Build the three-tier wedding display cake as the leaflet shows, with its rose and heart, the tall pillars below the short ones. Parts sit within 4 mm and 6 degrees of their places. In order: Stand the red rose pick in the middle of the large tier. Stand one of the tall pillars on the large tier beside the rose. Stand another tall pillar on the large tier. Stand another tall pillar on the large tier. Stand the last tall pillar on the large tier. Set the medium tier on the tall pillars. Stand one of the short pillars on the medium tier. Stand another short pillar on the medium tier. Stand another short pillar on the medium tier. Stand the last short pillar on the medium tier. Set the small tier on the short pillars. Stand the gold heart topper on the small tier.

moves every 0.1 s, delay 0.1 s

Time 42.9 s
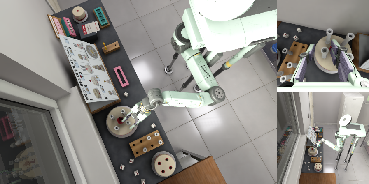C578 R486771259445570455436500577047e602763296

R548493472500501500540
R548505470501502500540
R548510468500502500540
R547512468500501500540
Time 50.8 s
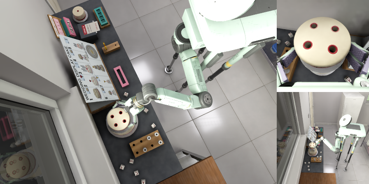C578 R474768268441569458443500582120e588774291

R520483511500500500460
R534487510500500500460
R545498506501499500460
R548511497501499500460
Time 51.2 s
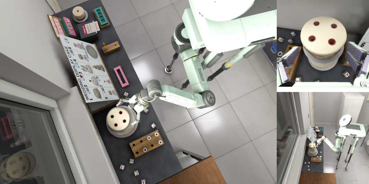C578 R482764271441569458443500582114e593773293

R547517489500499499460e535529522
R541523477501498499460e529530522
R535526468501498499460
R526528463501498499461
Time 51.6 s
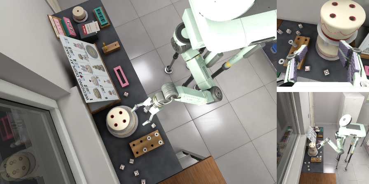C578 R501770267441569457441500581079e608783302

R520528461
R516530458500498500500
R514530458
R511527463
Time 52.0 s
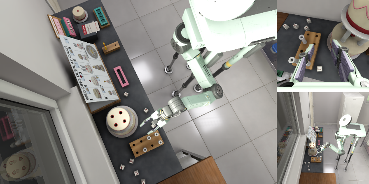C578 R510782251443570457439499580042e612792307

R508522470499499499500
R504513484
R501504494
hold
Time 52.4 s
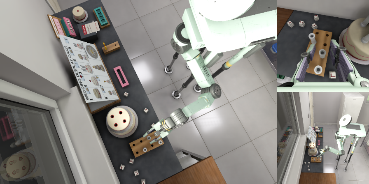C578 R514791238443570456439500579040e611796309

hold
R500500501
hold
R500507501
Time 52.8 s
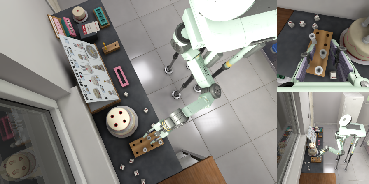C578 R514791238444570456438500579040e611796309

R500519500
R500526500
R500525500
R500518501
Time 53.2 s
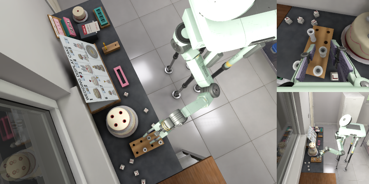C578 R514800238444570456438500579040e611802312

hold
hold
hold
R500500500500500500472
hold
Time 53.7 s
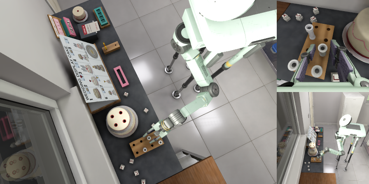C578 R514802239444570456438500579040e611803313

hold
hold
hold
hold
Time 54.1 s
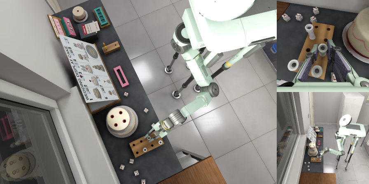C578 R514802239444570456438500579021e611803313

hold
hold
hold
hold
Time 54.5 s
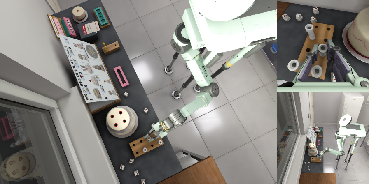C578 R514802239444570456438500579021e611803313

R500485500
R500468500
R497455502
R493450504
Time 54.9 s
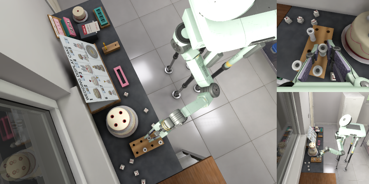C578 R514796239444570456438500579021e611800311

R487448507
R482449509
R479451511
R477452512
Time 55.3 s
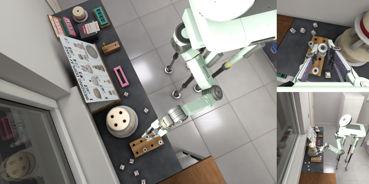C578 R508772242444570456438500579021e607781300

R476452513
R474453513
R473455514
R471456515500500501500
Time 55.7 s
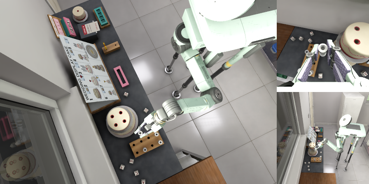C578 R499755246444570456438500579021e600769295

R467460519
R465466520
R459473524
R457481526
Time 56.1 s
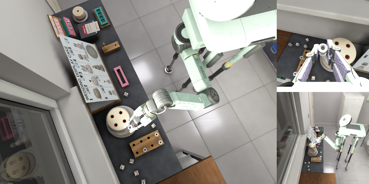C578 R486738254444570456438500579021e589754291

R455491527
R455498526
R467511520
R482521512
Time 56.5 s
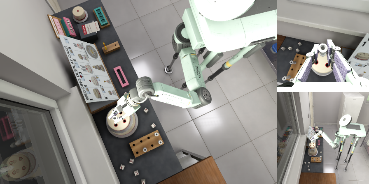C578 R468733265444570456438500579021e574745290

R492518505
hold
hold
hold
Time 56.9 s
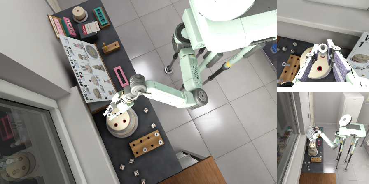C578 R462739268443569456438500579021e572747289

R501504500
R501510500
R500516499
R500520499
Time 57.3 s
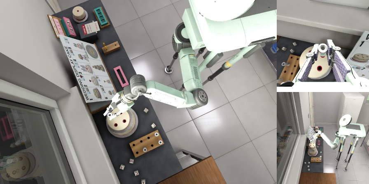C578 R463742268443569456438500579021e573749289

R500521500
R500517501
R500510500
hold
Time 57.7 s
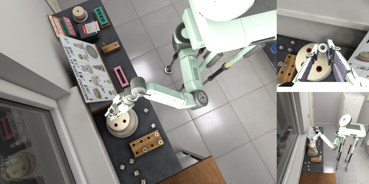C578 R463749268443569456438500579021e574753288

hold
R500502500500500500510
hold
hold
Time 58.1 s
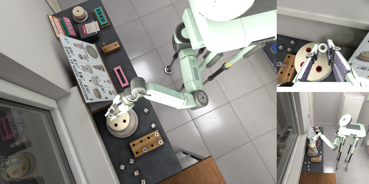C578 R463749268443569456438500579021e575754288

hold
R501497500500500499509
R501484500
R505471500500500500500
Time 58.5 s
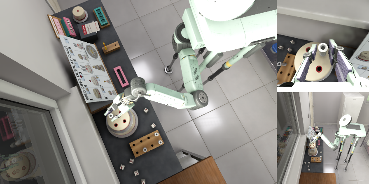C578 R463750268443569456438500579034e575754288

R521470501e510489503
R539481500e525500504
R550499494e537515505
R551514489501500499500
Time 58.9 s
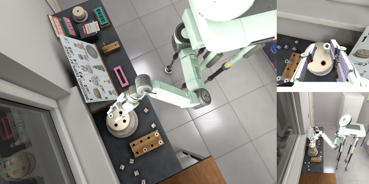C578 R471739268443569456438500579040e579750290

R548526485
R546531483
R542534482
R540537482
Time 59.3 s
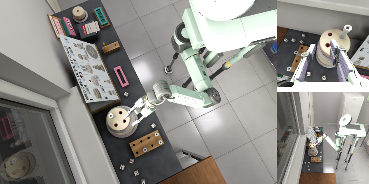C578 R491748262444570456438500579040e596762293

R537540482501499499500
R535541482
R534543482
R532544482
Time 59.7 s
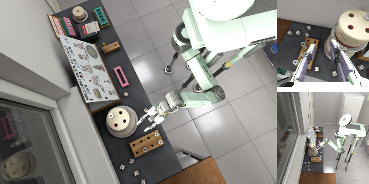C578 R507764255444570456438500578040e609778301

R530544482
R530544481e511539523
R527538484e502539519
R522531487e493538515
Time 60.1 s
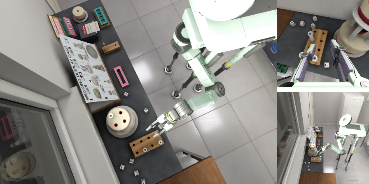C578 R520782247444570456438500578040e616794311

R513519493e492524509
Re496509503
hold
hold
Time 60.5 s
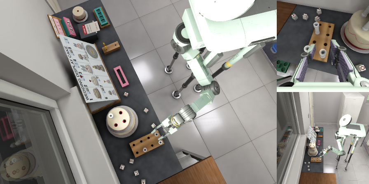C578 R526791244444571456438500578040e614805316

hold
hold
Re496503499
Re488510498
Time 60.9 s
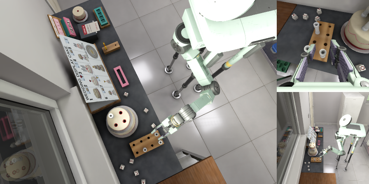C578 R526791244445571456438500578040e614804315

Re483515498
R500505500
R500517499
R500525500
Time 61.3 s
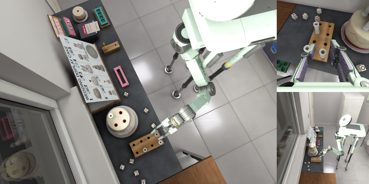C578 R526792244445571456438500578040e609809315

R500526500
R500520500
R500510500
hold
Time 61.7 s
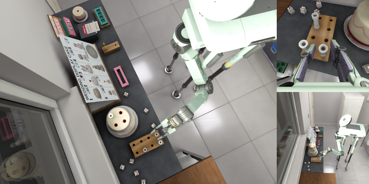C578 R526801244444571456438500578040e608816320

hold
R500500500500500499472
hold
hold
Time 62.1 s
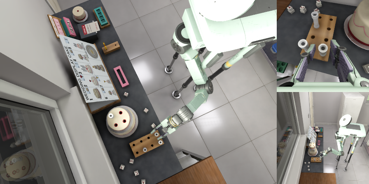C578 R526802244445571456438500578039e608816320

hold
hold
hold
hold
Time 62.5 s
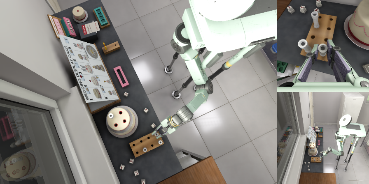C578 R526802244445571456438500578021e608816320

hold
hold
hold
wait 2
R500483500
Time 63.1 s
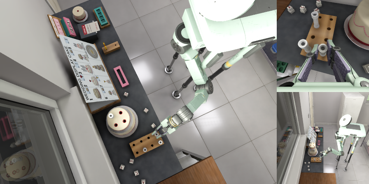C578 R526802244445571456438500578021e608816320

R499466500
R495451503
R490448507
R482446512
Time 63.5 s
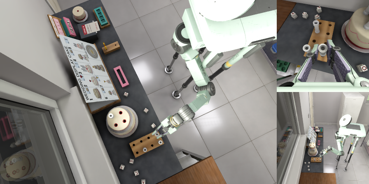C578 R524787245445571456438500578021e609804311

R475450516
R471453519
R469453520
R469454520
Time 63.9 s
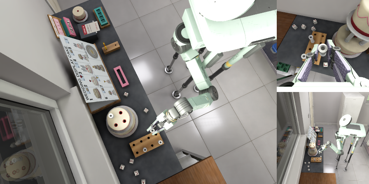C578 R516769250445571456438500578021e605791303

R468454520
R467456521e482450484
R465459521e484448488
R462462522e477452489
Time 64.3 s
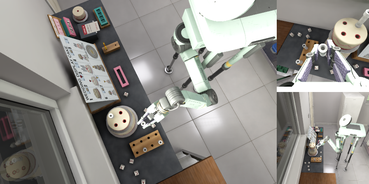C578 R503750259446571456438500578021e597773294

R458467522
R453474522
R453483521499500500500
R463501516
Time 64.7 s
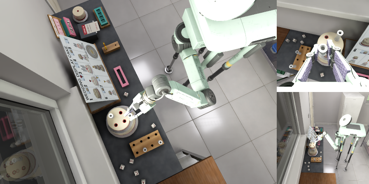C578 R485736268446572456438500578021e584754290

R477516510
R489517504
R496507501
hold
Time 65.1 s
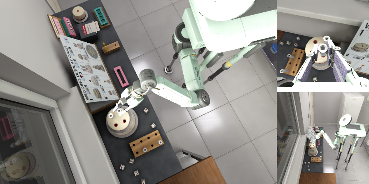C578 R474739273446571455437501578021e576752289

hold
R501504500
R501509500
R500516500
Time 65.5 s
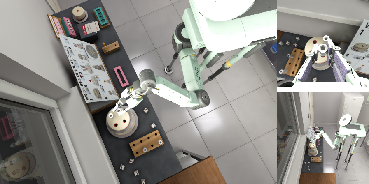C578 R474740273446571456438501578021e576753289

R500519500
R500520500
R500517500
R500511500
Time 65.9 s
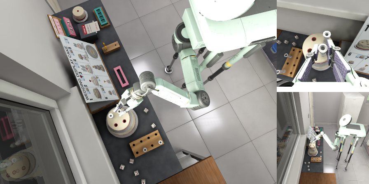C578 R474747273445571455438501578021e578758289

hold
hold
hold
R500501500500500500510
hold
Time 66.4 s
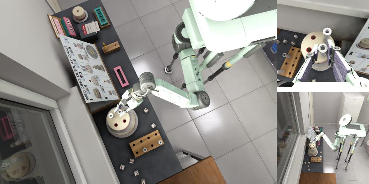C578 R474749273445571455438501578021e579760289

hold
hold
R500491500500500500509
R501476499
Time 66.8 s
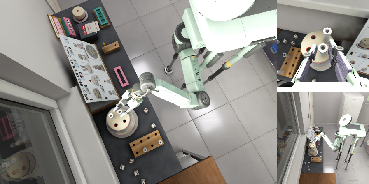C578 R474750273445571455437501578031e579760289

R506466492
R515464480
R523478468500500501500
R527501461
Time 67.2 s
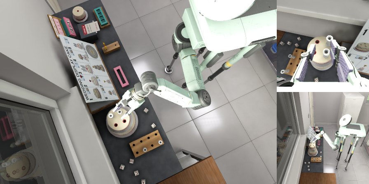C578 R477738269445571455437501578040e579753289

R528520458e522529503
R525532461499500501500
R522537465
R521541467
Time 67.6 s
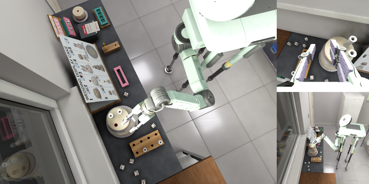C578 R487743253444570455438500578040e587762290

R521543468500499500500
R519544469500499501500
R519545470
R518546470
